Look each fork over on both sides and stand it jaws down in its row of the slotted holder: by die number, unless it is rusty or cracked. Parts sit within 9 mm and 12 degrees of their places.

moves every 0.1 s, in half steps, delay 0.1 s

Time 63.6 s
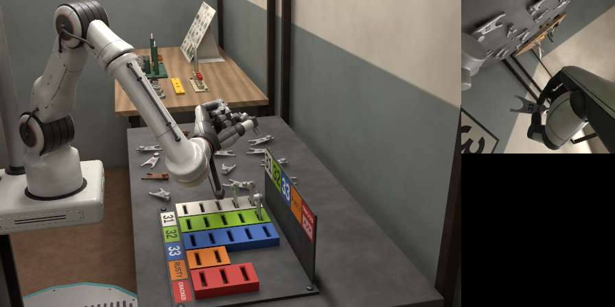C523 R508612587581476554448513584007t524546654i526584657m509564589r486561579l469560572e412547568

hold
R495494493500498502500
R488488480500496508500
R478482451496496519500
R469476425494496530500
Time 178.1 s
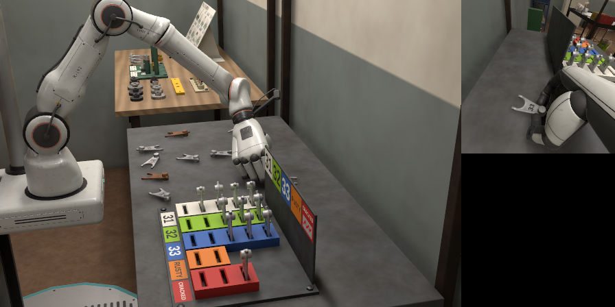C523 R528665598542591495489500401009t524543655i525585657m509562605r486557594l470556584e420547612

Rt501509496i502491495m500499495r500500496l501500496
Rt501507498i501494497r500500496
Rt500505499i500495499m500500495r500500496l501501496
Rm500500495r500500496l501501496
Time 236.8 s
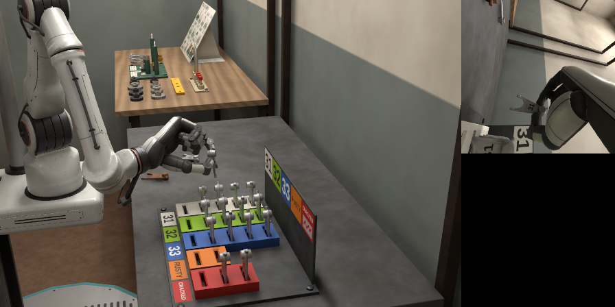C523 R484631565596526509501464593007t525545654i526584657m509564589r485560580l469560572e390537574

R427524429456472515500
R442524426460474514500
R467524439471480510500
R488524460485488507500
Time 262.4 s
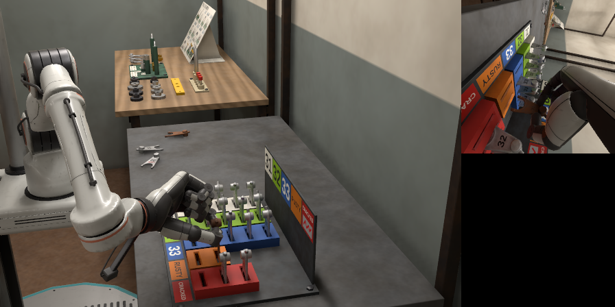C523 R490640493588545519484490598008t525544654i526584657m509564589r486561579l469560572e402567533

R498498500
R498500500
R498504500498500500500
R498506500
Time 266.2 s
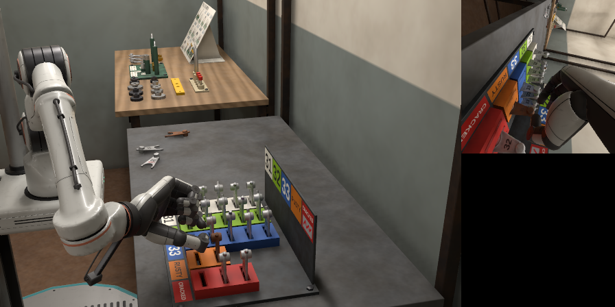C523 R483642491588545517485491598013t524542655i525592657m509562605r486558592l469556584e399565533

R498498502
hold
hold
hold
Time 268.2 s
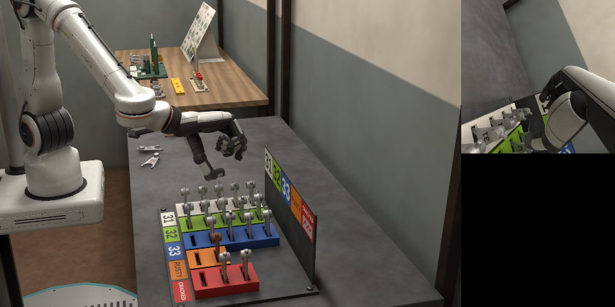C523 R497634555551585487566472570029t523531656i523602657m509562605r486557594l470555585e378532592

R499516608510538510500
R494520603510540510500
R491522598512540510500
R486522595514540509500
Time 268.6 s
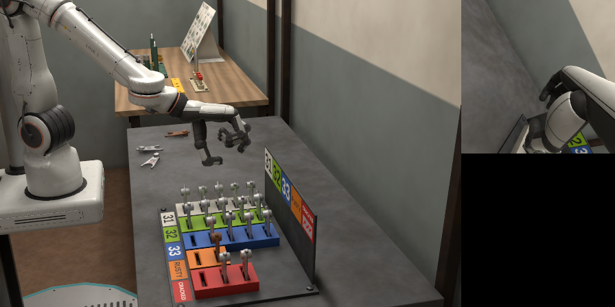C523 R496638578537591480586475545029t523531656i523602657m509562605r486557594l470555585e363532600

R483522589516540507500
R476524586516542507500
R470524586516542507500
R462524585517542505500
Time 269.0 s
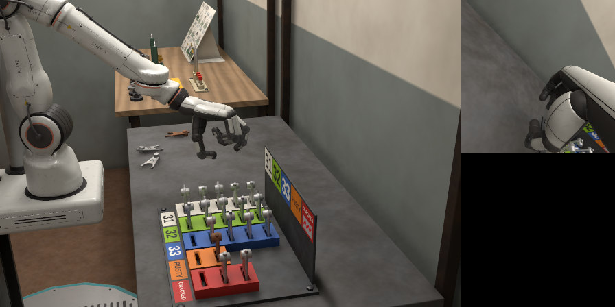C523 R492644598524595480597478513029t523531656i523602657m509562605r486557594l470555585e359532597

R455524582517542503500
R447524582519542502500
R440522579518540500500
R432520579518540500500
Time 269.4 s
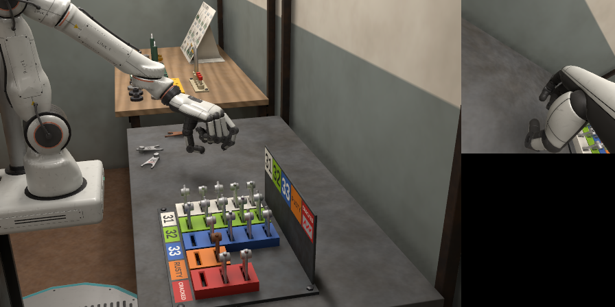C523 R482649616517598486596480478029t523531656i523602657m509562605r486557594l470555585e361532593

R427516576518538498500
R421514573520538498500
R414512568522538498500
R407510565522536498500
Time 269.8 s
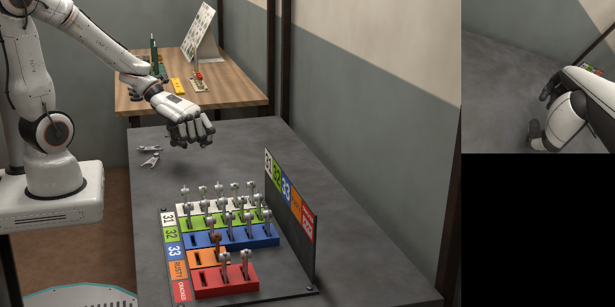C523 R466652634519598495583481448029t523531656i523602657m509562605r486557594l470555585e366532592

R402510560522534496500
R398508553524534495500
R394508550524534497500
R396510543524530499500
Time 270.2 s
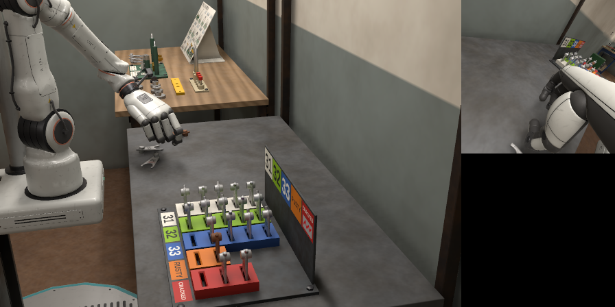C523 R445653648526596505565486425029t523531656i523602657m509562605r486557594l470555585e369531594

R401514536522526500500
R429516524516518501500
R459516518511510504500
R485510509
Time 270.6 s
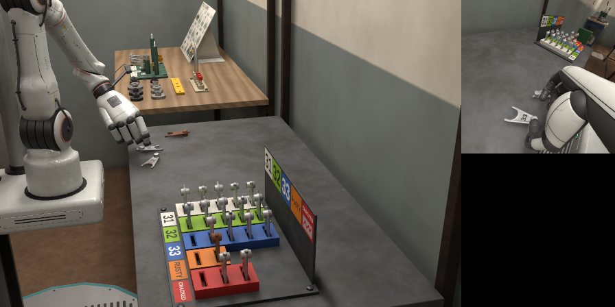C523 R425656656533594513548496412029t523531656i523602657m509562605r486557594l470555585e371531597

R498504502503500505500
hold
hold
hold
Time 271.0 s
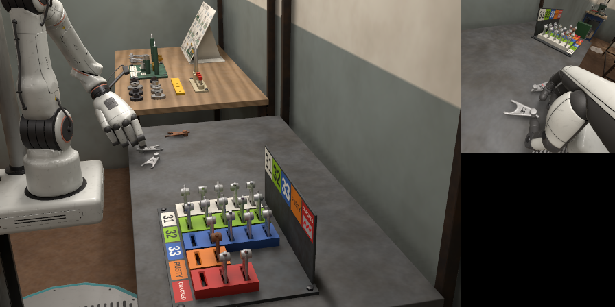C523 R423657657531594515546499411029t523531656i523602657m509562605r486557594l470555585e371531597

hold
hold
R502500498
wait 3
R506506501t501509499i501495500
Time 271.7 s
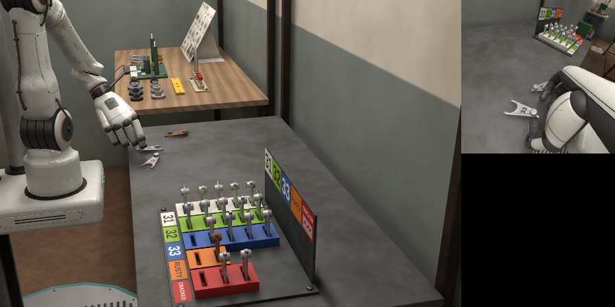C523 R423657657530594515546499411029t523531656i523602657m509562605r486557594l470555585e371531597

R513516504
R517524505
R515526505i500494499
R511524504
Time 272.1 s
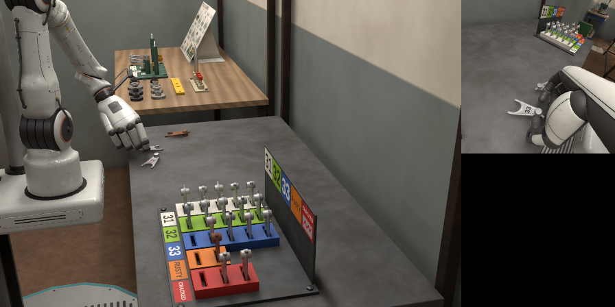C523 R426662658530594515546499411018t524540655i524597657m509562605r486557594l470555585e372531601

R506516501t500501500i500494500
R502506500t500501500i501495500
Rt500502500i500495500
R500500498t500503500i501495500
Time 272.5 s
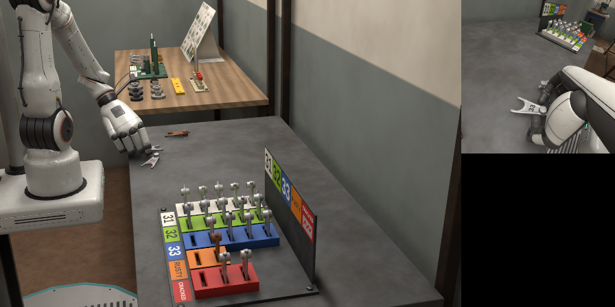C523 R427665659530594515546499411013t524541655i525590657m509562605r486557594l470555585e373532606

Rt500503500i500495500
Rt500504500i501495500
Rt500499500i500498500
Rt501503498i501496498m500500499r500500499l500500499
Rt501507496i501492495m500500496r500500496l501500496
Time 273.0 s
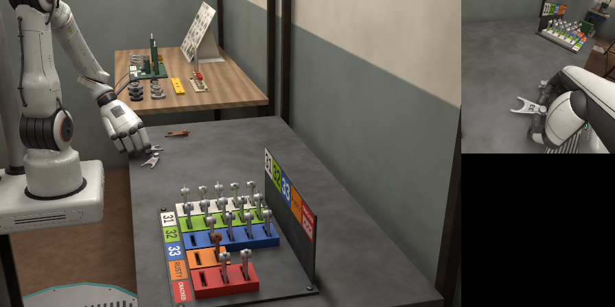C523 R427665659530594515546499411009t524543655i525586657m509562605r486557594l470555585e373532606

Rt501511495i502489494m500500495
Rm500500495r500500496l501501496
Rt501511496i502490496m500500496r500500496l501501496
Rm500500496r500500496
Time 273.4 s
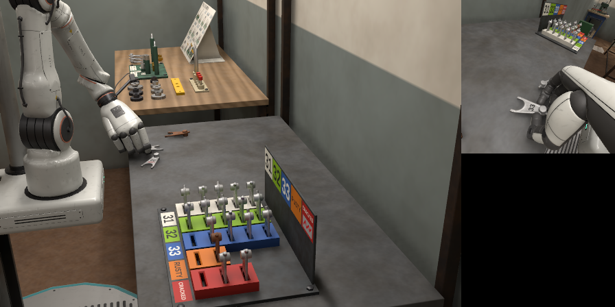C523 R427665659530594515546499411007t524545654i526584656m509562599r486557589l470556580e373532606

Rm500500496r500501496l500501497
Rm500500496r499501496l500501497
Rm500500496r499501496l500501497
Rm500500496r499501496l500501497
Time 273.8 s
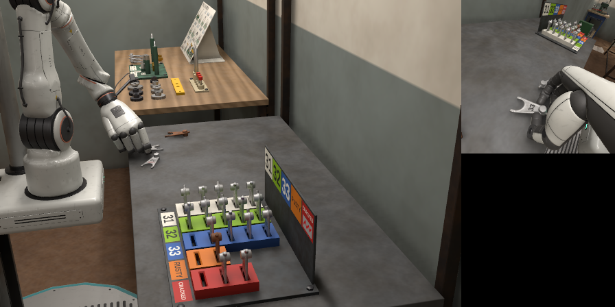C523 R427665659530594515547499411007t525545654i526584656m509562594r486557584l470557576e373532606

hold
Rm500501497r500502498l500501498
hold
hold
R503482495m500501499r499502499
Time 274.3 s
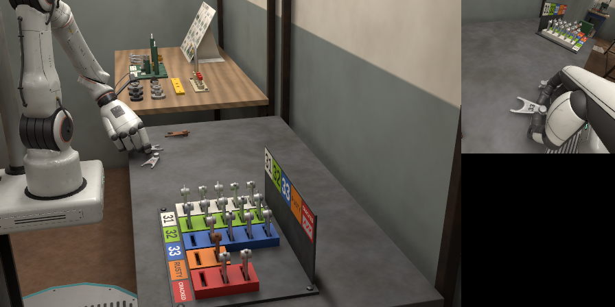C523 R427665659530594515547499411007t525545654i526584656m509563590r486559581l469559573e373532606

R506464491494498501500
R516452480481494508500
R529450474468490515500
R538452468458488516500
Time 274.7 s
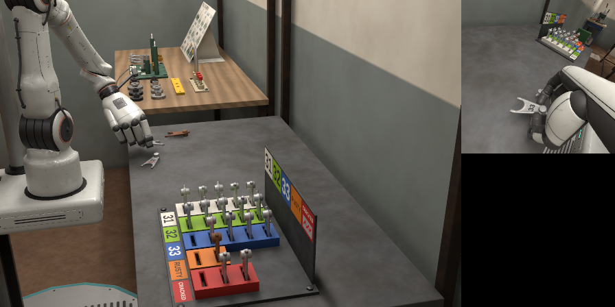C523 R429657655526596507550493414007t524545654i526584656m509564589r485560580l469559573e372531601

R544460463454488517500
R548464456451486518500
R553466449449486518500
R558470444449486518500
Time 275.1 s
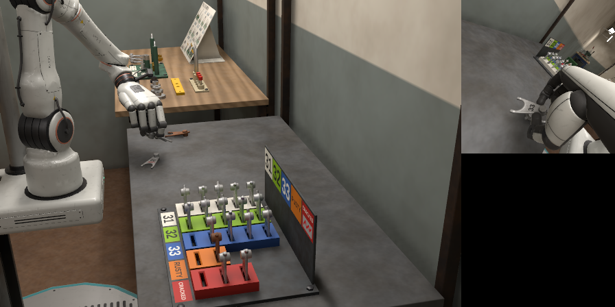C523 R438648645512596476561474425007t524545654i526584656m509564589r485560580l469559573e374532605

R560474441450484516500
R561478437450484516500
R560480435449484518500
R560482435447484519500
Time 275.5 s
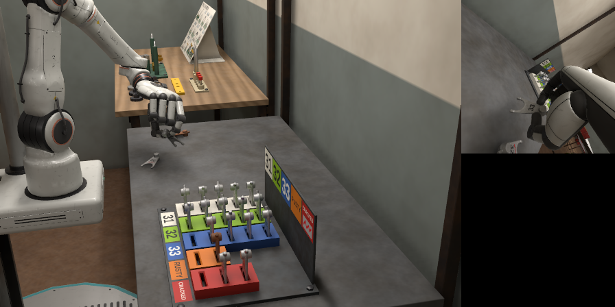C523 R451642630503583444574460445007t525545654i526584656m509564589r485561580l469559573e379533612

R559482437446484517500
R557482438450484516500
R553480438454486515500
R543482449469490510500
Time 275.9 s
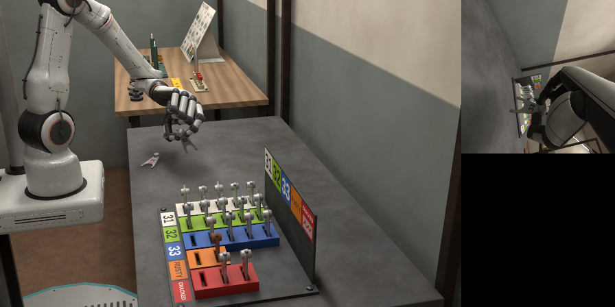C523 R463637615500557418585456469007t525545654i526584656m509564589r485561580l469559573e387536619

R527486464484492503500
R512490479
R503496493498498498500
hold
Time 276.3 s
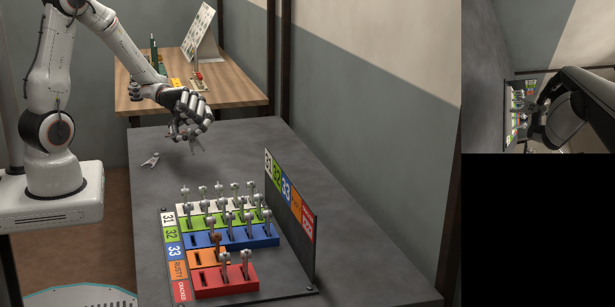C523 R468634609501548412587457477007t525545654i526584656m509564589r485561580l469559573e390536619

hold
R497500486502506498500
R495504473507516496500
R490502459515530493500
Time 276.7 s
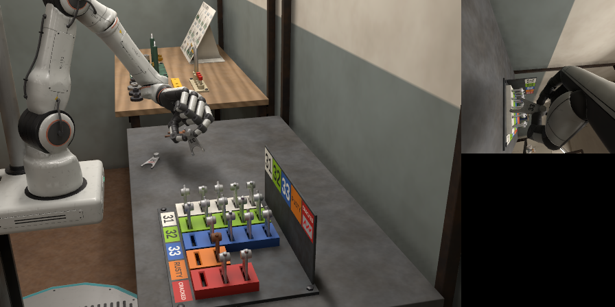C523 R468634607499548413586456474007t525545654i526584656m509564589r485561580l469559573e390536619

R488496449522540487500
R487490447523546483500
R488484449523550481500
R490484449520552480500
